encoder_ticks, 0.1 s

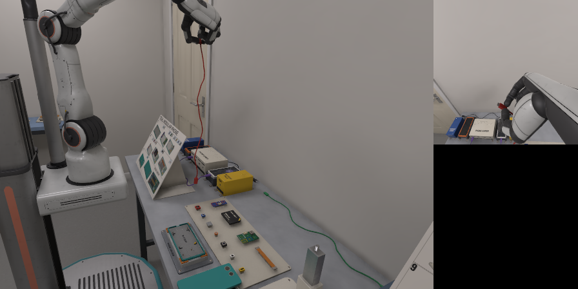R joints 43 -13 85 14 102 -43, 480 -97 619, 15 58 -80, 97 -24 1, 0, tips 24 52 154, 26 80 156, 9 64 89, -15 61 79, -31 59 72. Torso joints 490. Base. Camera 96 -1029 590, 42 84 -33, 90 -44 4
2537,1902,3018,2208,3212,1560,0,24,52,154,26,80,156,9,64,89,-15,61,79,-31,59,72,490,0,0,2048

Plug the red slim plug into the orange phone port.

2537,1902,3018,2207,3212,1560,0,26,61,149,27,70,151,9,64,89,-15,62,79,-30,59,73,490,0,0,2048
